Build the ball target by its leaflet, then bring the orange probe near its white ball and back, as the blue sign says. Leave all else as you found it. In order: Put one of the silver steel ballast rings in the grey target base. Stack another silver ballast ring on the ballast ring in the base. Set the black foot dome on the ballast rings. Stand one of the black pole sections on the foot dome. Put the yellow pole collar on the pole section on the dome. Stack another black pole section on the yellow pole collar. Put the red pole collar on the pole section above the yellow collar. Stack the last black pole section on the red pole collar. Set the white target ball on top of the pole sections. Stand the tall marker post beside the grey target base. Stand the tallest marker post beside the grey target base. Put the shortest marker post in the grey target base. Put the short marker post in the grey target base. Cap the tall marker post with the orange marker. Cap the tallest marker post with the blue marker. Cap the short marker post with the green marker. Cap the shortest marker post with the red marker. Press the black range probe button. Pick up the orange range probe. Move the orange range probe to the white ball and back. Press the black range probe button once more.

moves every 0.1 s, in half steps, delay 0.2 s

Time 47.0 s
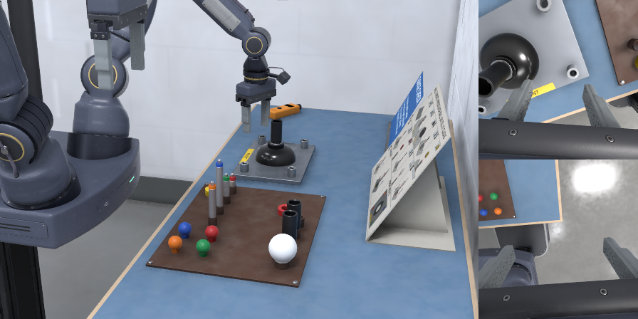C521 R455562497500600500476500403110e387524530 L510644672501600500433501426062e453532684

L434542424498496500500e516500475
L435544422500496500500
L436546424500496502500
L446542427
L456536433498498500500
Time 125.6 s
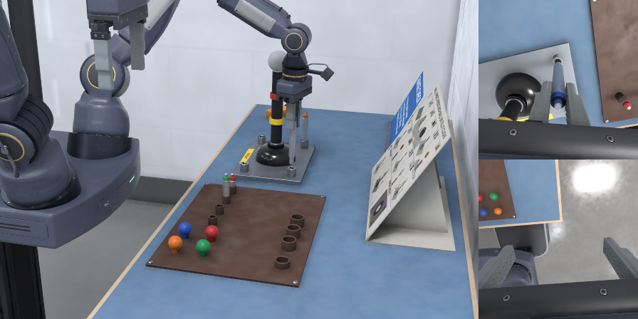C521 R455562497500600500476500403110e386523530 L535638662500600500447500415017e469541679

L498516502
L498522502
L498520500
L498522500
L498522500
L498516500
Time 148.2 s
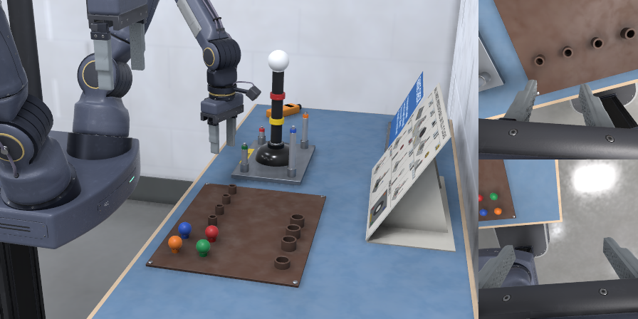C521 R455562497500600500476500403110e387524530 L490642631501600500441501419052e454530674

L462530402500508500500e545524425
L464526402500506500500
L462524398498506500500
L462520400498506500500
L464518400498504500500
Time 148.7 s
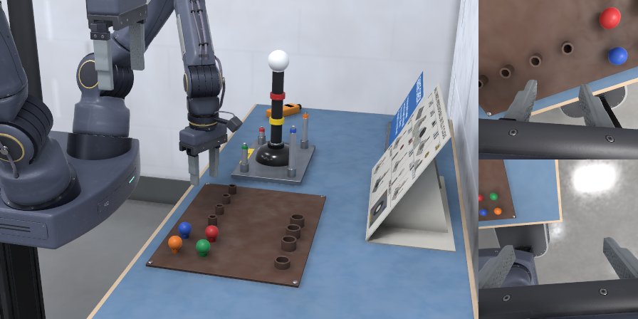C521 R455562497500600500476500403110e387524530 L480650603500600501435501424052e467536653

L464518400498504500500
L466522406
L469522416
L478514439
L486506465498502500500
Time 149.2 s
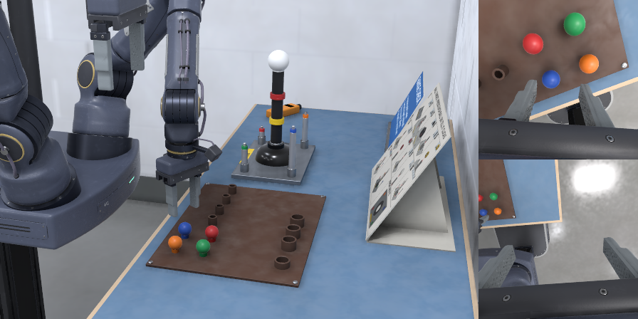C521 R455562497500600500476500403110e387524530 L470656576500600500432500427052e469543629

L493500486
hold
hold
hold
hold
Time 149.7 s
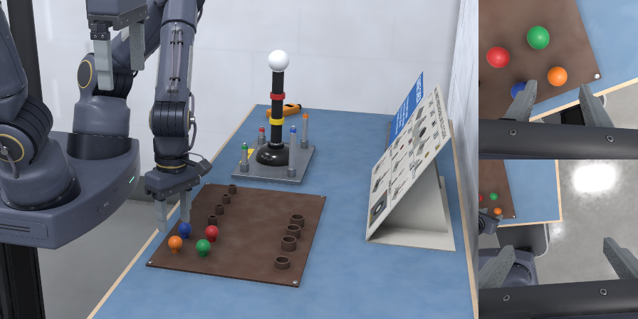C521 R455562497500600500476500403110e387524530 L466659564500600500431500428052e467546620

hold
L500500504
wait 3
L500510502
L500524502
L500542502
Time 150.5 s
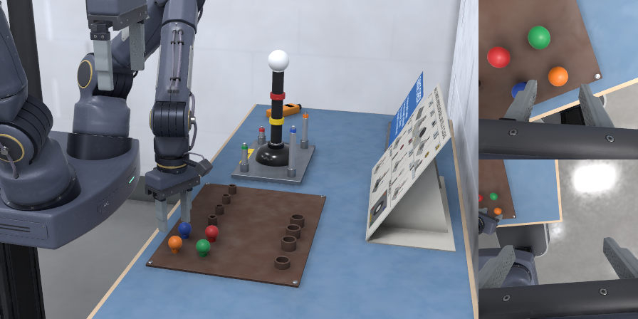C521 R455562497500600500476500403110e387524530 L466660564500600500431500428052e468546621

L498552502e514530475
L498546504
L500530502
L500516502
hold
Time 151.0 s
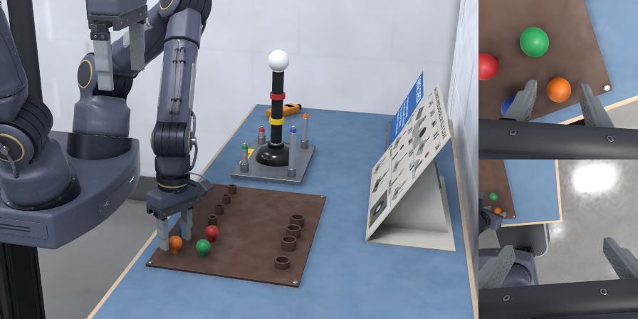C521 R455562497500600500476500403110e387524530 L466671564500600500431500428052e470552616

L498498502
L498498502500500500466
hold
hold
hold
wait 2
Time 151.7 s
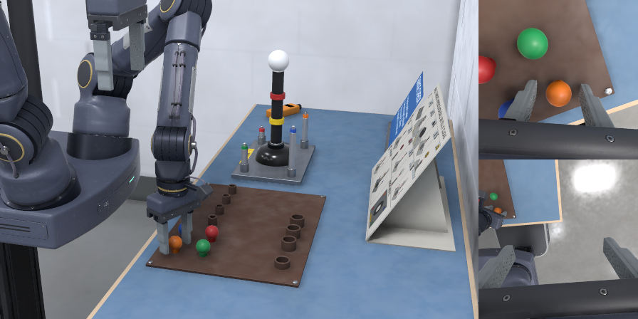C521 R455562497500600500476500403110e387524530 L466672564500600500431500428052e470553614

hold
hold
L498496502
L500486502
L500472504
L501456510
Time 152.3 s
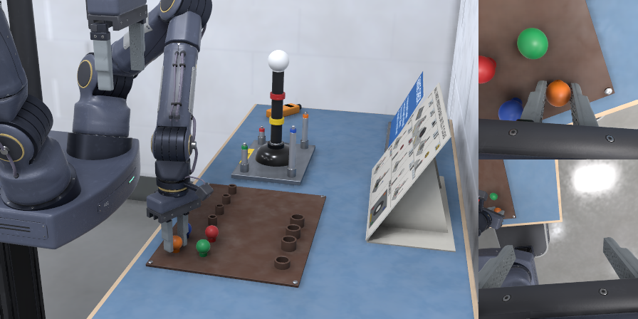C521 R455562497500600500476500403110e387524530 L466672564500600500431500428028e470553614

L505448516
L507456520
L507474520
L503488512
L500496504
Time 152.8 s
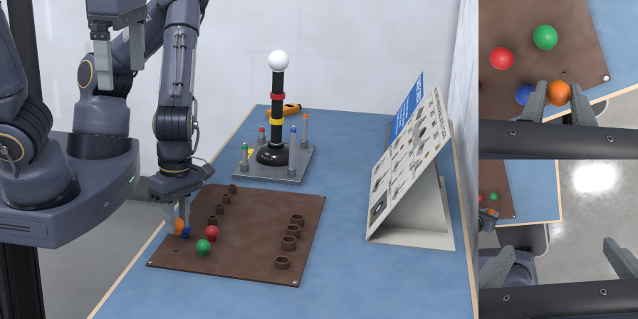C521 R455562497500600500476500403110e387524530 L467663566500600500431500428028e469547622

hold
hold
L505496514
L516490527
L529480550
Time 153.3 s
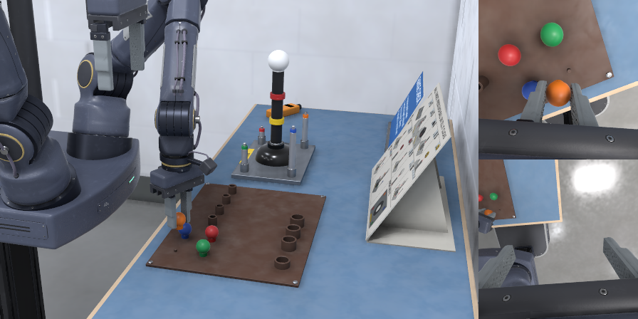C521 R455562497500600500476500403110e387524530 L468660568500600500431500428028e469546623

L540472569
L549464583
L555460587
L557458588e499482590
L559458588
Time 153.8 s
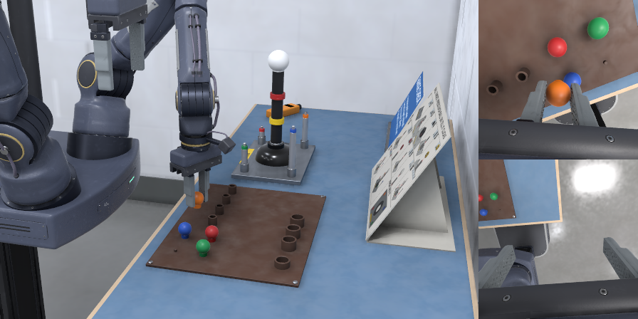C521 R455562497500600500476500403110e387524530 L478654584500600499431499428028e470541638

L557460586
L561460586
L563460586
L563460584
L565462586
